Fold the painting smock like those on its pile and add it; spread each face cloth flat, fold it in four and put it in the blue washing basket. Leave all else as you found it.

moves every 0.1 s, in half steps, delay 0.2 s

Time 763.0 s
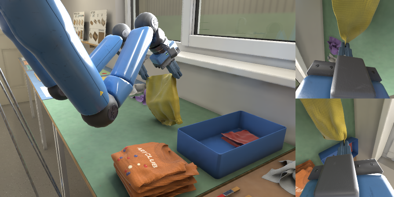C518 R529551467552579532567439542002e467557396 L498563514543586527427551454002e418562467

R508476501503500494500 L505458509508500489500
R508478501503500494500 L507458509507500491500
R508478501503502494500 L507458509505500491500
R508476503503500494500 L507458507505500491500
R508476503503500494500 L505456507505500491500
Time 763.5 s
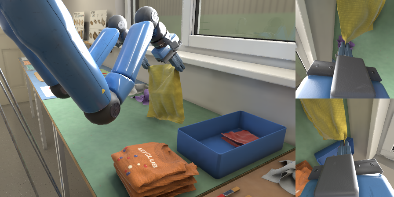C518 R531544467556575535564434539002e468556398 L500551516552579533433561458002e420561468

R508476501503500494500 L505456507505500491500
R506478501503500496500 L505460507505500491500
R506480501503500496500 L505466505505500493500
R504484501503500496500 L503474505
R502490500 L504482503503500496500
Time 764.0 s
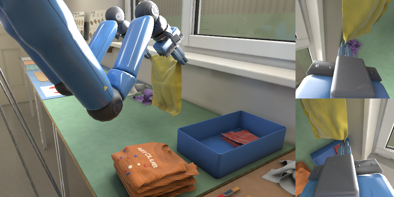C518 R533538468559572536561430538002e469554400 L502540518559572536439569462002e423559471

R502494500
L500498500
hold
hold
hold
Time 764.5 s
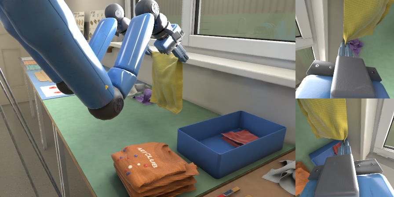C518 R534536468560571537560429537002e470553401 L502537519560571537440571463002e424558472

hold
R498502500
hold
hold
hold
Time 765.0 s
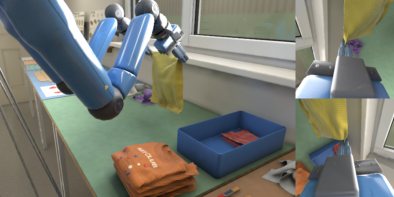C518 R534536468560571537560429537002e470553401 L502537519560571537440571463002e424558472

hold
hold
hold
hold
hold
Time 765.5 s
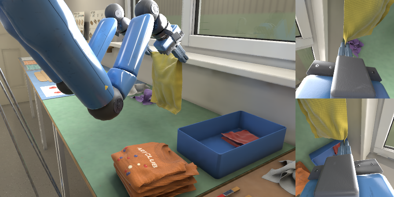C518 R534536468560571537560429537002e470554400 L502537519560571537440571463002e424558472

hold
hold
hold
hold
hold
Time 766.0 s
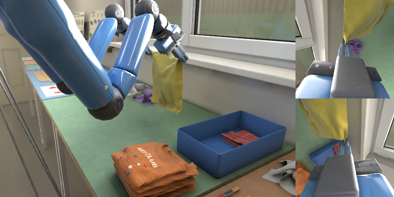C518 R534536468560571537560429537002e470554400 L502537519560571537440571463002e424558472

hold
hold
hold
hold
R498504498 L498504500
R498512498 L496512499
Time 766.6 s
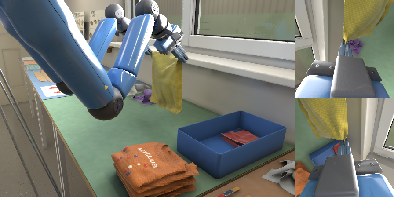C518 R534536468560571537560429537002e470554400 L502537519560571537440571463002e424558472

R496522497 L496520497
R494528497 L494526497
R492532497 L492530497
R493530495 L490530497500502500500
R485528490 L483528491
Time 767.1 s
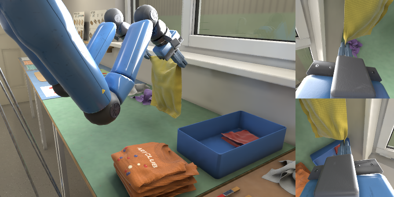C518 R533541468560571537560429537002e468556398 L502541519560571537440571462002e421560470

R476526486 L476524486
R469526481 L469524479
R465526476 L465526476
R465528478 L467528479
R469530481 L470532481
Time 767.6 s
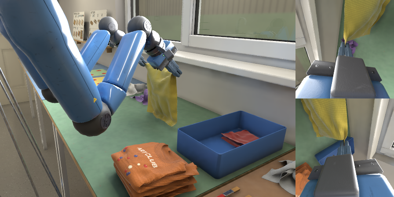C518 R527550464560571537560429537002e462560391 L495550515560571537440571463002e413564465

R472534482 L472536484
R474538484 L472538484
R472540484 L472538484
R472540484 L472540482
R470542481 L470542481
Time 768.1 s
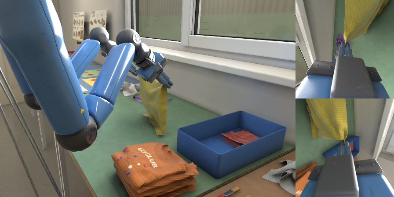C518 R519559459560571537560429537002e455565381 L487559510560571537440571463002e400568457

R469542481 L469542481
R467544479 L467544481
R465548478 L465548478500500502500
R463550476500500502500 L463550476
R461552476499500504500 L462552474500500502500
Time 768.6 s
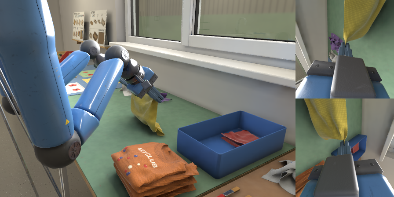C518 R510572453560571537560429537002e448568369 L478572505560571537439570463002e385569448

R459552476499500504500 L458552473497500504500
R458550473497498504500 L457550475497500504500
R460546474497498504500 L459546476497500504500
R459542476497500504500 L459542476497500504500
R459538476497500504500 L459538476497500504500
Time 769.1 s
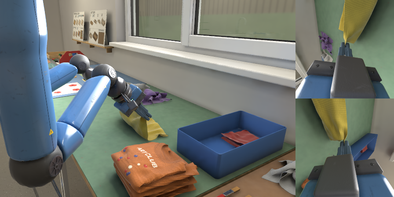C518 R499586446558573536562432538002e442569355 L467586498558573535437568462002e369567439

R459536476497500504500 L459536476
R461532476 L460532474499500504500
R461528476499500504500 L462528474
R463522476 L463522476498500502500
R465516478498500502500 L467516479498500502500
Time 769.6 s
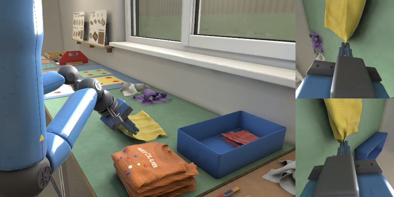C518 R488596440556575535564434539002e440568343 L456596491555576534435565461002e356562431

R469510481498500502500 L469510481
R470506481 L470506483500500502500
R472502482500500502500 L472502484498500502500
R476502484 L476502484498500502500
R481502489498500502500 L481502489500500502500
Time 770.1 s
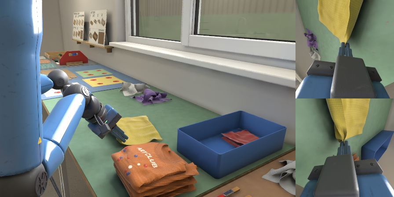C518 R478599434555577534565436540002e441567336 L447599485554577533434564460002e346557426

R487500494 L487500492
hold
hold
hold
R500500500
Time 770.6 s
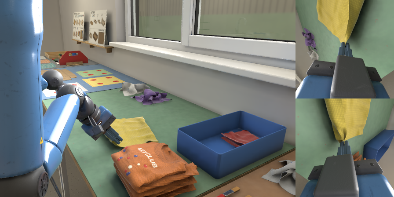C518 R475599432554578533566437541002e443566333 L443599483554578533434563460002e342554424

hold
R506492503 L506494503
R511484506500500502500 L511484508
R519474511 L518472513498500502500
R526464516 L526464516
R530460519498500502500 L530460519
R531458519 L531458519500498502500
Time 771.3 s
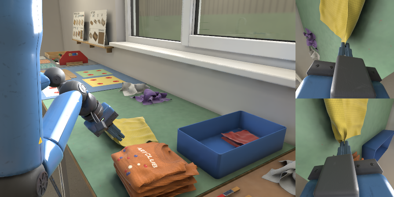C518 R477596433553578533567437541002e442566335 L445596484553578532433562459002e345556425

R531456519 L531456519
R531454519 L531454519500500500500
R533452521 L533450521
R535448522 L535448522
R537446522502500498500 L537448522500500498500
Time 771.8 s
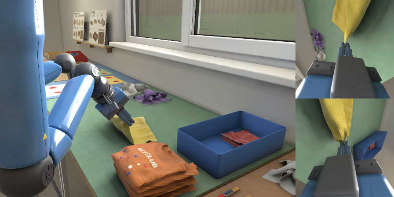C518 R486584438552579533567439541002e441569347 L454584490552579533433562458002e358563432

R535446524 L537448522
R533448521500502498500 L535446522502500498500
R531448519500502498500 L531448521
R530448519501500496500 L530450519500500498500
R528448516503500496500 L528448516501500496500
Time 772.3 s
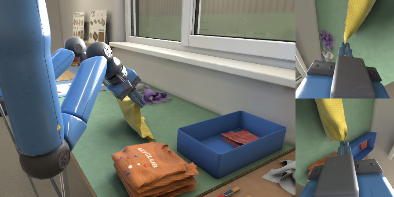C518 R495570444553578533567438541002e444569362 L464570496553578533434563459002e375568443

R528448516503500496500 L526446516503500496500
R526448516503500496500 L526448516503500496500
R524450516503500494500 L526450516503500496500
R522454514503500494500 L522454514503500494500
R521462511503500496500 L519462511503500494500
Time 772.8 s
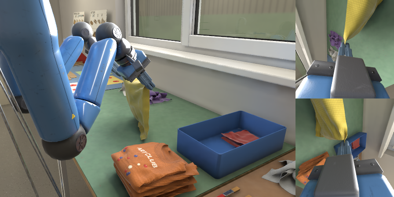C518 R503555449555576534565435540002e450567376 L472555500555576534436565460002e392569452

R517468511503500496500 L515468510503500496500
R511474508503500496500 L513474508503500496500
R507480505503500496500 L509480505
R507484505 L508486503502500498500
R507490505 L508490503
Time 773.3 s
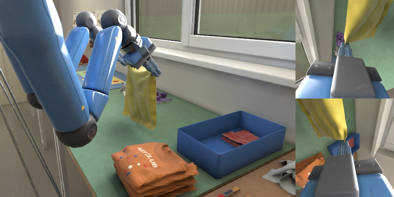C518 R508545452558573536562432538002e454564384 L477545504558573536438569461002e402567458

R507500505 L507498505
R509508505500500502500 L509508505500500502500
R511516506497500504500 L511518508497500504500
R513524506497500506500 L513524508495500505500
R513528508497500506500 L513526508495500505500
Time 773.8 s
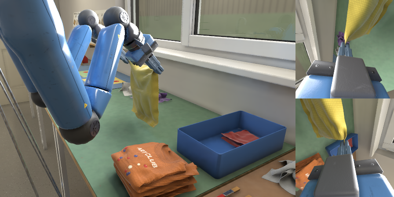C518 R511544454558573536562431538002e456563386 L479544505558573536438569462002e405567460

R515530508495500505500 L515528508497500506500
R517530511495500507500 L519530511497500508500
R520530513497500508500 L520532513495500507500
R524534516495500507500 L524534516495500507500
R528538516495500509500 L526538516495500509500
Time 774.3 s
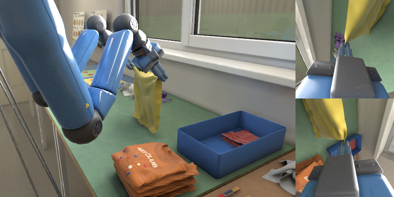C518 R514551456554577534566436540002e458563386 L483551507554577534435564460002e406566461

R528538516495500509500 L528538516495500509500
R528538516495500509500 L528538516495500509500
R526538518495500509500 L526538516495500509500
R528538516495500509500 L528536516495500509500
R528536516495500509500 L528536516495500509500
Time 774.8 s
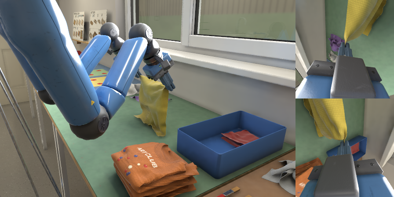C518 R522562461547583529571445543002e462561389 L491563512547583529429555456002e411565464

R528536516495500507500 L528536518495500507500
R528536516495500507500 L528538518495500507500
R528536516495500509500 L528536516495500509500
R528536516497500510500 L526536516495500509500
R526536516497498508500 L528534516495500507500
